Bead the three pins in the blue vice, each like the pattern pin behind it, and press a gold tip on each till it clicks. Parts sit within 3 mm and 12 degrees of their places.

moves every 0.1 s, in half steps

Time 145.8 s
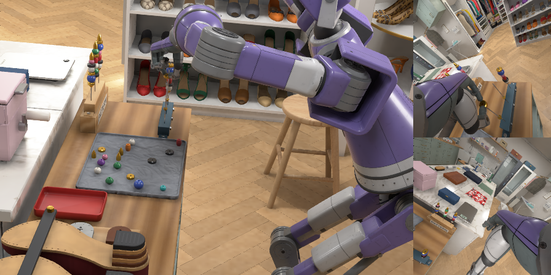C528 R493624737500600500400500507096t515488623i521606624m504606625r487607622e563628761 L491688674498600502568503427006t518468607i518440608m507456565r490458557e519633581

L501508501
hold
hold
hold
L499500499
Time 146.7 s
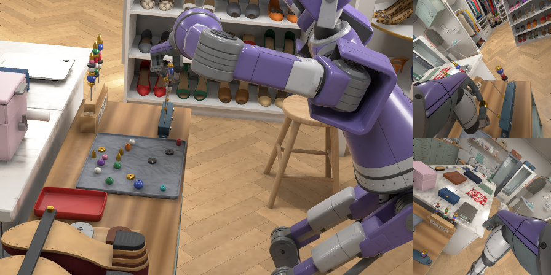C528 R493624737500600500400500507096t515488623i521606624m504606625r487607622e563628761 L491690674498600502568503427006t518468607i518440608m507456565r490458557e519634581

L500508500
L501506501
L500506500
L500508500
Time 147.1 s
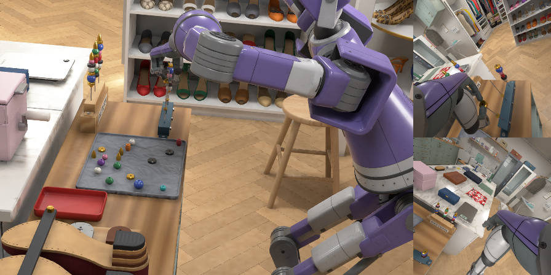C528 R493624737500600500400500507096t515488623i521606624m504606625r487607622e563628761 L491691674498600502568503427006t518468607i518440608m507456565r490458557e519635581

L500510500
L500510500
L500512500
L500512500
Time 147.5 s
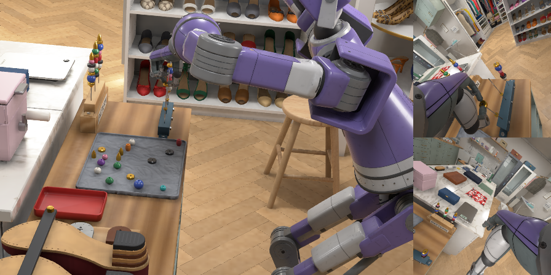C528 R493624737500600500400500507096t515488623i521606624m504606625r487607622e563628761 L491694674498600502568503427006t518468607i518440608m507456565r490458557e518636581

L500512500
L500510500
L500510500
L501512499
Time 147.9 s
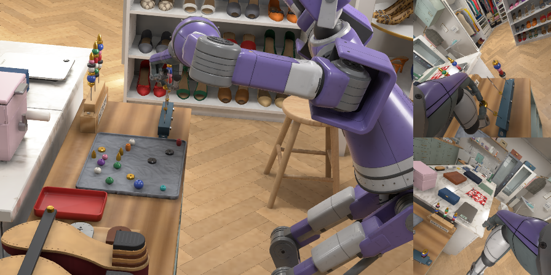C528 R493624737500600500400500507096t515488623i521606624m504606625r487607622e563628761 L491696674498600502568503427006t518468607i518440608m507456565r490458557e518637581

L501512499e500500500
L500512500
L501510501
L500510500
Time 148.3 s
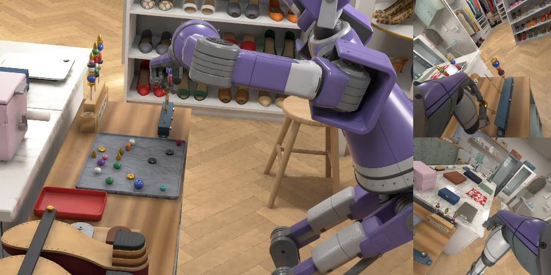C528 R493624737500600500400500507096t515488623i521606624m504606625r487607622e563628761 L491698674498600502568503427006t518468607i518440608m507456565r490458557e518638581

L500510500
L500512500
L500512500
L500510500
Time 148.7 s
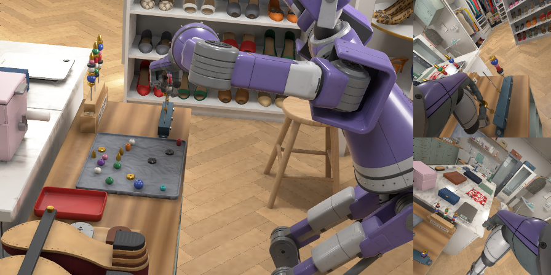C528 R493624737500600500400500507096t515488623i521606624m504606625r487607622e563628761 L491700674498600502568503427006t518468607i518440608m507456565r490458557e518640581

L500510500
L500512500
L500512500
L500510500
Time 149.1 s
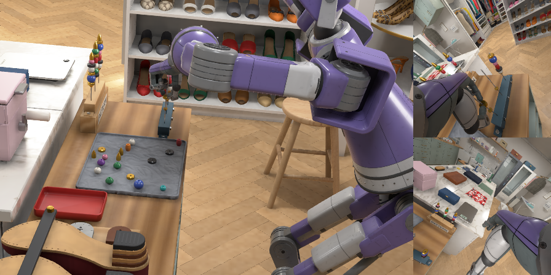C528 R493624737500600500400500507096t515488623i521606624m504606625r487607622e563628761 L491703674498600502568503427006t518468607i518440608m507456565r490458557e517641581

L500510500
L500508500
L500504500
hold
hold
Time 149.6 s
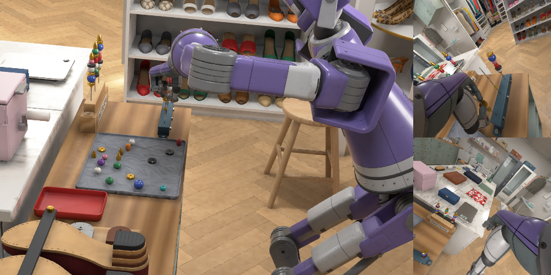C528 R493624737500600500400500507096t515488623i521606624m504606625r487607622e563628761 L491704674498600502568503427006t518468607i518440608m507456565r490458557e517642581

L500498500t500499499i500503498
L500492500t500501500i500501500
L500474500i500499500
L497454497t500502500i500498500e506472497
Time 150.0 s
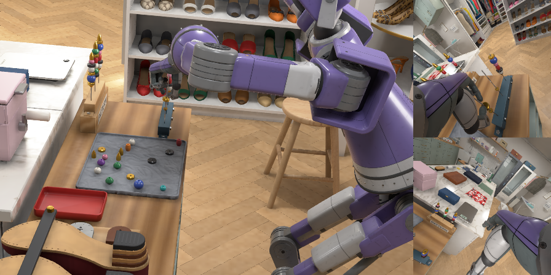C528 R493624737500600500400500507096t515488623i521606624m504606625r487607622e563628761 L491701674498600502568503427007t518469607i518439608m507456565r490458557e517641581

L490434487t500504500i500494500m500500502r500501502e511460486
L476424473501498499500t499506500i499492500m500501505r500501505e516460476
L458450446501496499500m500501507r500501506e518482456
L445480419500496500500m500500506r500501505e521502439
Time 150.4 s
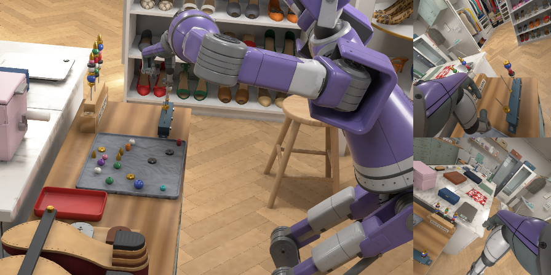C528 R493624737500600500400500507096t515488623i521606624m504606625r487607622e563628761 L485689666498600502569503428016t517475607i517431608m507457571r490459563e520634575

L455514404500496500500m500500504r500500504e525514429
L472530398500494500500r500500502
L487542394500494500500m500500502
L499546394500494500500
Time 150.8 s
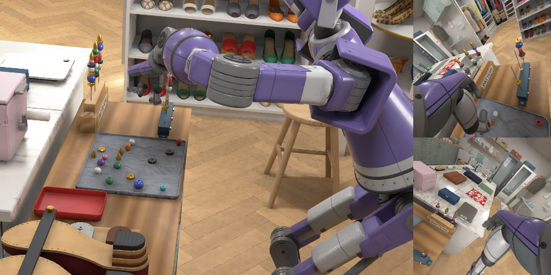C528 R493624737500600500400500507096t515488623i521606624m504606625r487607622e563628761 L479695644498600503572503430017t517475607i517431608m507457574r490460565e527639560

L503550393499494499500
L503550395499494499500e554528429
L503550395500494500500r500500501e555522436
L501548397500494500500
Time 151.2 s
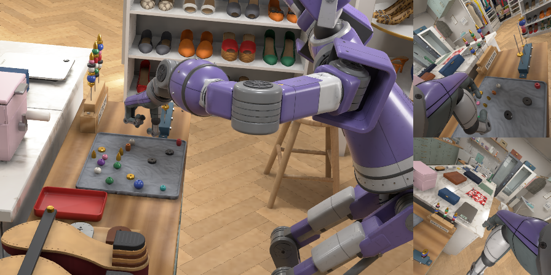C528 R493624737500600500400500507096t515488623i521606624m504606625r487607622e563628761 L480706622498600502575503434017t517476607i517431608m507456574r490460566e538645544

L501546397499494499500
L501546400499494499500
L500548407
L500544424500496500500
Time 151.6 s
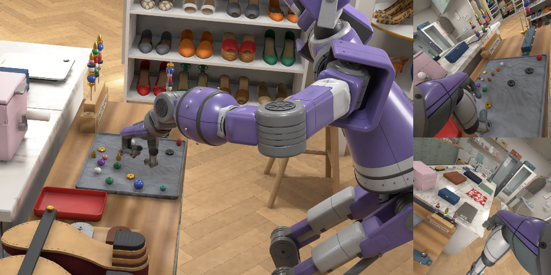C528 R493624737500600500400500507096t515488623i521606624m504606625r487607622e563628761 L480715601498600502577503436017t517476607i517431608m507456574r490460566e550651534

L501540448
L501534470
L500524489
L499516496e494498503
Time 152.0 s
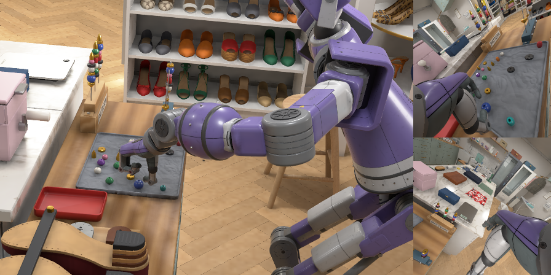C528 R493624737500600500400500507096t515488623i521606624m504606625r487607622e563628761 L481722595498600502578503437017t517476607i517431608m507456574r490460566e554654532

hold
L500502500
hold
hold
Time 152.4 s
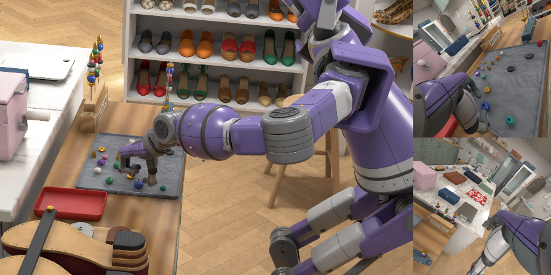C528 R493624737500600500400500507096t515488623i521606624m504606625r487607622e563628761 L480722595498600502578503437017t517476607i517431608m507456574r490460566e553653532

L500508500
L500514500
L500518500
L499518501
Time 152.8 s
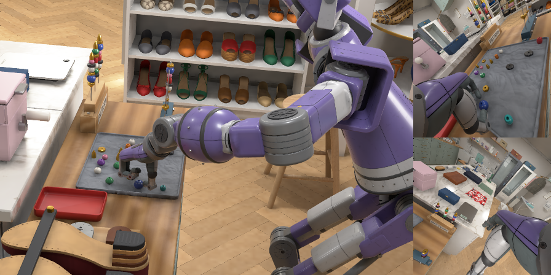C528 R493624737500600500400500507096t515488623i521606624m504606625r487607622e563628761 L480725595498600502578503437017t517476607i517431608m507456574r490460566e553654532

L500516500
L500512500
hold
hold
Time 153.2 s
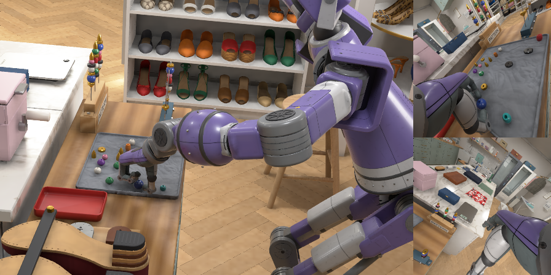C528 R493624737500600500400500507096t515488623i521606624m504606625r487607622e563628761 L480727595498600502578503437017t517476607i517431608m507456574r490460566e552655533

hold
Lt500495500i500506500
hold
Lt501496500i501506500
Lt500499500
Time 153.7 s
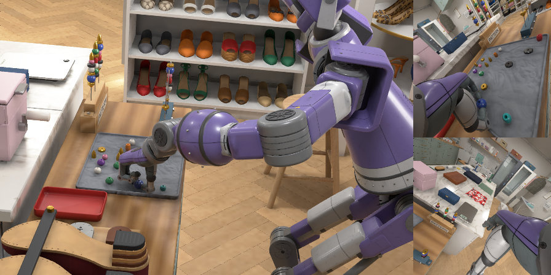C528 R493624737500600500400500507096t515488623i521606624m504606625r487607622e563628761 L480727595498600502578503437010t517472607i518436609m507456574r490460566e552655533

Lt500501499i500503498m500500499r500500499
Lt500498498i501504497m500500497r500500497
L500494500
L501482501t501496499i501504499m500500497r500500497
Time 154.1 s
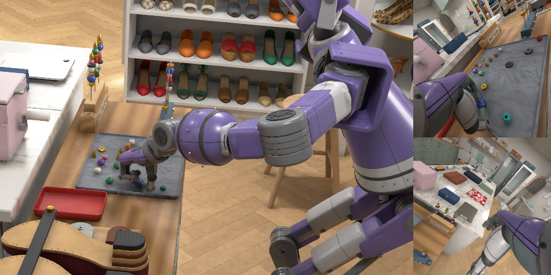C528 R493624737500600500400500507096t515488623i521606624m504606625r487607622e563628761 L480726595498600502578503437010t517471606i518437607m507456572r490460564e552654533

L501464510t500497499m500500497r500500497
L503450525m500500497r500500497
L506442548500502500500m500500497r500500497
L511446571500504500500
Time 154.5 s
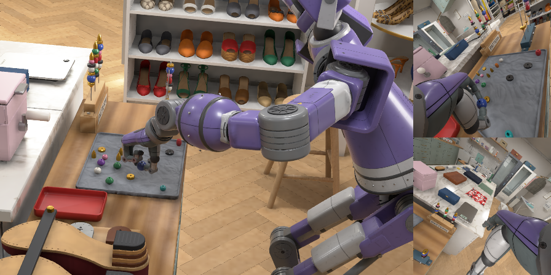C528 R493624736500600500400500507096t515488623i521606624m504606625r487607622e563628761 L481716603498600502577503436009t518471606i518437608m507456568r490460560e552652533

L511452585500504500500m500500497r500499498e459478530
L513460589500506500500e452476537
L513462592500506500500e451476541
L516462592500506500500m500499499r500499499e449480545
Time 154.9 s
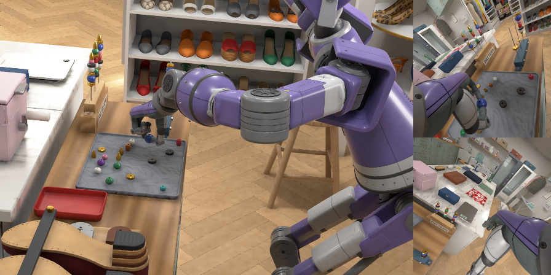C528 R493624737500600500400500507096t515488623i521606624m504606625r487607622e563628761 L484707622498600502575503433009t518471606i518437608m507456565r490459558e542647540

L513458592500506500500e451476549
L516462592500506500500e451478555
L513458592501506501500e453476558
L513460592501506501500e455472565
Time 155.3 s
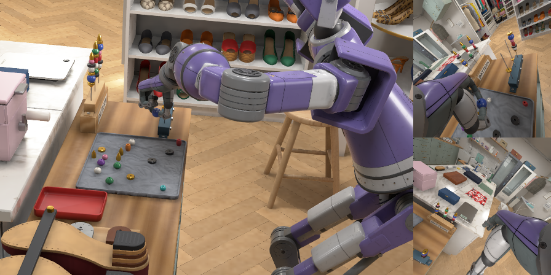C528 R493624737500600500400500507096t515488623i521606624m504606625r487607622e563628761 L487699641498600502572503430009t518471606i518437608m507455565r490458558e532642551

L513460592500506500500
L513462592500506500500
L513460592
L513460592501504501500e470472578
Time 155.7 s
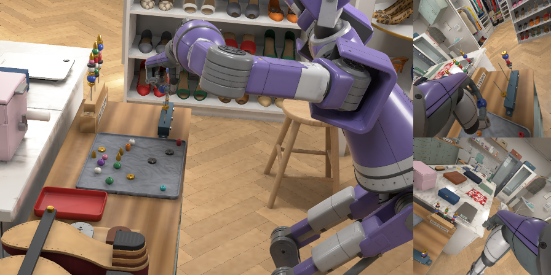C528 R493624737500600500400500507096t515488623i521606624m504606625r487607622e563628761 L490690661498600502569503428009t518470606i518437608m507455565r490458558e524637566

L513466583501504501500e476474575
L510478569500504500500e483480562
L507492549e487492547
L504508527
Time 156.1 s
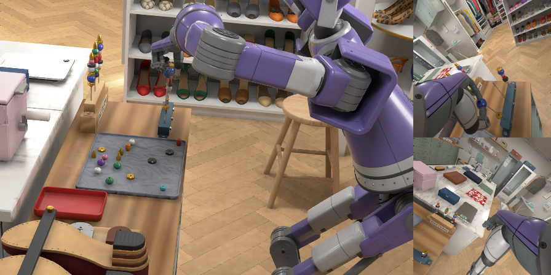C528 R493624737500600500400500507096t515488623i521606624m504606625r487607622e563628761 L492687674498600501568502426009t518470606i518437608m507455565r490458558e520633580

L501512510
hold
L500504500
hold
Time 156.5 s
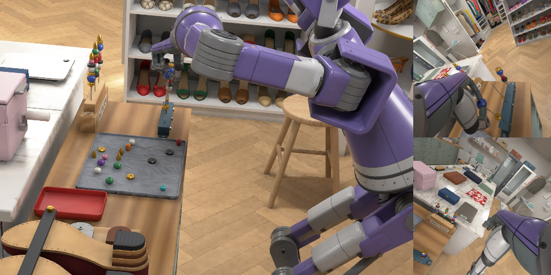C528 R493624737500600500400500507096t515488623i521606624m504606625r487607622e563628761 L492688674498600502568503426009t518470606i518437608m507455565r490458558e519634581

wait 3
L499502499
L497504497
L499506499
L500506500
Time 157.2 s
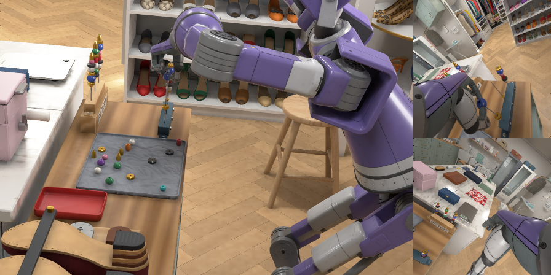C528 R493624737500600500400500507096t515488623i521606624m504606625r487607622e563628761 L491689674498600502568503426009t518470606i518437608m507455565r490458558e519634580

L500506500
L500506500
L501508499
L501508499
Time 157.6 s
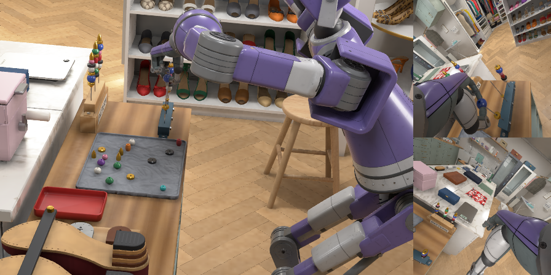C528 R493624737500600500400500507096t515488623i521606624m504606625r487607622e563628761 L491690674498600502568503426009t518470606i518437608m507455565r490458558e519635580

L500510500
L500510500
L500512500
L500510500
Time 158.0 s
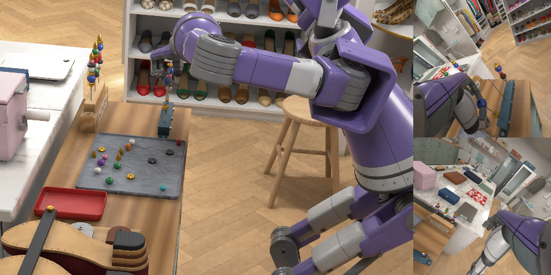C528 R493624737500600500400500507096t515488623i521606624m504606625r487607622e563628761 L491693674498600502568503426009t518470606i518437608m507455565r490458558e518636580

L500512500
L500512500
L501512501
L501510501
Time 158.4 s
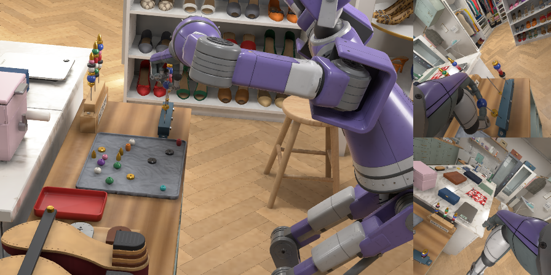C528 R493624737500600500400500507096t515488623i521606624m504606625r487607622e563628761 L491695674498600502568503426009t518470606i518437608m507455565r490458558e518638580

L500510500
L500512500
L500512500
L500512500
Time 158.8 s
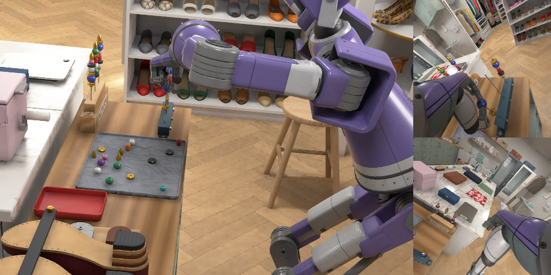C528 R493624737500600500400500507096t515488623i521606624m504606625r487607622e563628761 L491698674498600502568503426009t518470606i518437608m507455565r490458558e518639581

L500510500
L500512500
L500512500
L500512500
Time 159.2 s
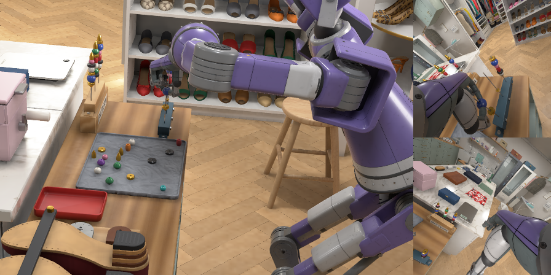C528 R493624737500600500400500507096t515488623i521606624m504606625r487607622e563628761 L491700674498600502568503426009t518470606i518437608m507455565r490458558e518641581

L500510500e500498506
L500508500
hold
hold
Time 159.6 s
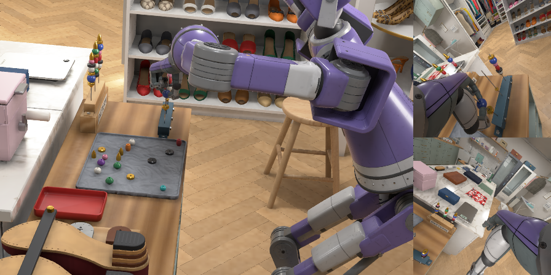C528 R493624737500600500400500507096t515488623i521606624m504606625r487607622e563628761 L491702674498600502568503426009t518470606i518437608m507455565r490458558e517641581

hold
L500498500t500499500i500503499
L500492500t499500500i500501500
L500474500t500501500i500499500
L497456497t500502500i500498500
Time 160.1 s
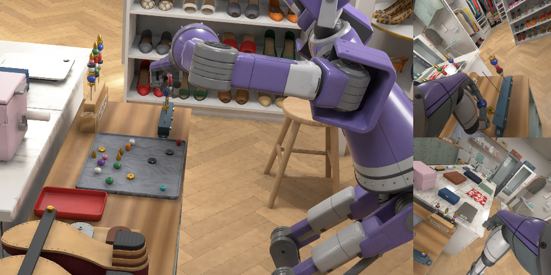C528 R493624737500600500400500507096t515488623i521606624m504606625r487607622e563628761 L491699674498600502568503426011t517471607i518436609m507455565r490458558e518640581

L483440483500502500500t500503499i500498499
L465436467500504500500t500503500i500497500
L449460446500506500500t500502500i500496500m500501503r500501503
L443492432500508500500i500498499m500501506r500501505e516510451
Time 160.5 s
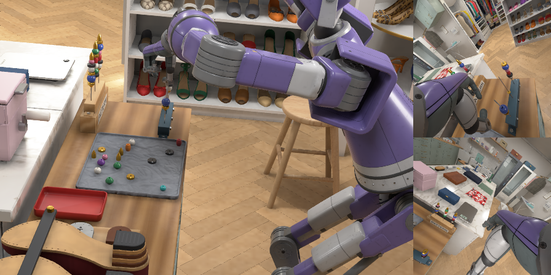C528 R493624737500600500400500507096t515488623i521606624m504606625r487607622e563628761 L485688668497600502566503425016t517475607i518432609m507456565r490458558e520636575

L452518421500510500500m500500506r500501506e518522442
L467532417500512500500i499500500m500500505r500501505e523528438
L483540415499512499500i499500500m500500504e525532438
L492544415499510499500e530532439
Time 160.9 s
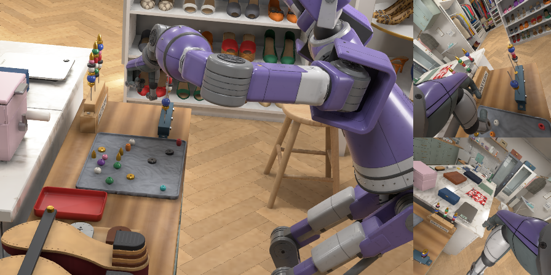C528 R493624737500600500400500507096t515488623i521606624m504606625r487607622e563628761 L477694650498600502559503420016t517475607i517431608m507456573r490460565e525641562

L494546412500510500500r500500501e535534436
L496548414500512500500e535530445
L494546415500512500500
L494546415500512500500
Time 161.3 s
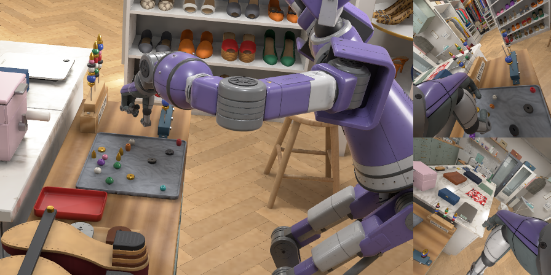C528 R493623736500600500400500507096t515488623i521606624m504606625r487607622e564627761 L476703632498600502552503415016t517475607i517432608m507456574r490460566e532648550

L494550415499510499500
L493546414500510500500
L494544421500510500500
L496546431500508500500
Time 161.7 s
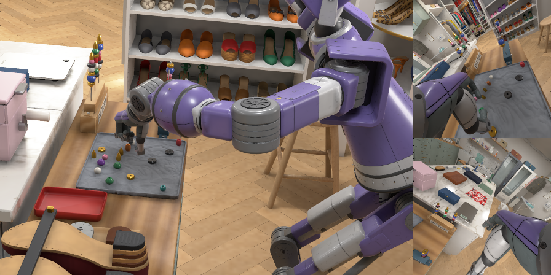C528 R493624737500600500400500507096t515488623i521606624m504606625r487607622e564627761 L475714614499600503546503411016t517475607i517432608m507456574r490460566e540655542

L496542451
L499538470499502499500
L499526487
L500516497
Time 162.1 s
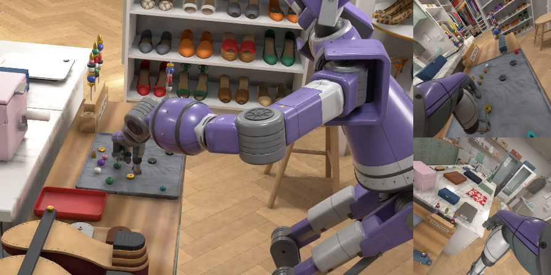C528 R493624737500600500400500507096t515488623i521606624m504606625r487607622e564627761 L475721607499600502544502410016t517475607i517432608m507456574r490460566e542659541

L500506500
hold
hold
hold
L499508501t500498499i500501499
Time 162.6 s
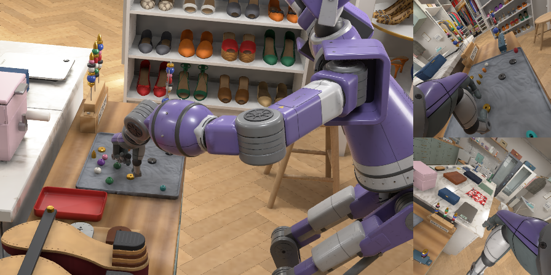C528 R493624737500600500400500507096t515488623i521606624m504606625r487607622e564627761 L475722606499600502544502410016t517475607i517432608m507456574r490460566e542659541

L499518501t500496499i501504499m500500498r500500498
L500522503t500499500i500501500m499500500r500501500
L500520500t500497499i500502499m500500499r500500499
L500516500500500503500t500501501i500499501m500500501r500500501
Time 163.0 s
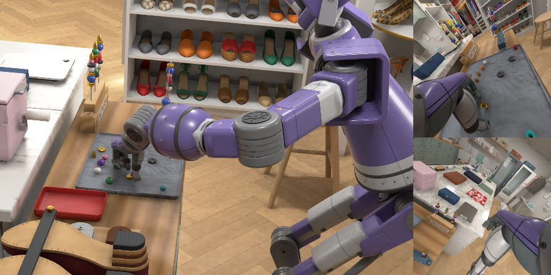C528 R493624737500600500400500507096t515488623i521606624m504606625r487607622e564627761 L475726607499600502544502410012t517472606i517434607m506456573r490460565e541661541

L500514500m500500501
hold
Lt500501500
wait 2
Lt500495500i500505500
